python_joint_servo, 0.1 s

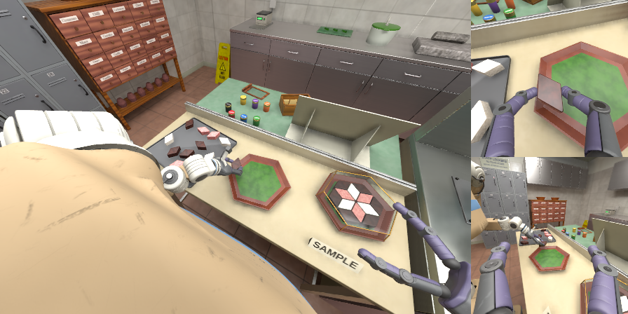R joints 8 38 -4 121 -60 20 138, 326 -110 299, 17 98 -7, 98 -18 -2, 126, tips 0 -74 146, 0 74 147. L joints -29 15 3 128 -10 -51 112, 349 322 73, 73 1 -68, 1 -100 0, 36, tips 0 26 146, 0 -26 147. Torso joints 619. Base. Head 44 52. Camera 68 51 631, 44 43 -79, 69 -72 0
right.servo_j([0.142, 0.668, -0.066, 2.118, -1.055, 0.352, 2.413])
right.gripper.move(0.126)
right.move_thumb(0.000, -0.074, 0.146)
right.move_index(0.000, 0.074, 0.147)
left.servo_j([-0.506, 0.261, 0.056, 2.239, -0.172, -0.893, 1.952])
left.gripper.move(0.036)
left.move_thumb(0.000, 0.026, 0.146)
left.move_index(0.000, -0.026, 0.147)
torso.move(0.619)
base.move(0.000, 0.000, 0.000)
head.move(0.765, 0.909)

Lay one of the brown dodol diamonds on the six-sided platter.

left.servo_j([-0.482, 0.253, 0.016, 2.232, -0.192, -0.893, 1.926])
left.gripper.move(0.021)
left.move_thumb(0.000, 0.021, 0.144)
left.move_index(0.000, -0.018, 0.145)
